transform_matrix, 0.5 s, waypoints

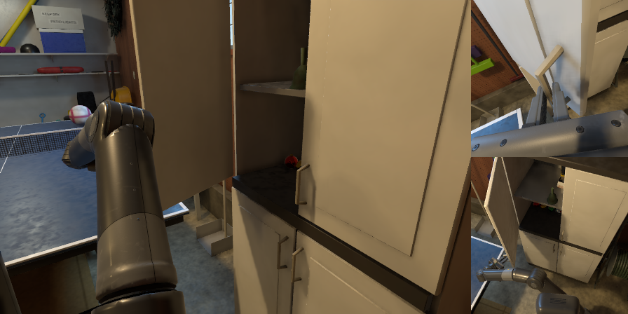R 257 657 1021, 89 -24 -40, -26 -96 0, 12. Camera 34 -214 1362, 50 80 -32, 85 -53 -2
matrix: 0.384 -0.263 0.885 0.257 -0.103 -0.965 -0.241 0.657 0.917 0.001 -0.398 1.021; gripper: 0.012

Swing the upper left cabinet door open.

matrix: 0.229 -0.055 0.972 0.247 -0.021 -0.998 -0.052 0.777 0.973 -0.009 -0.229 1.021; gripper: 0.000
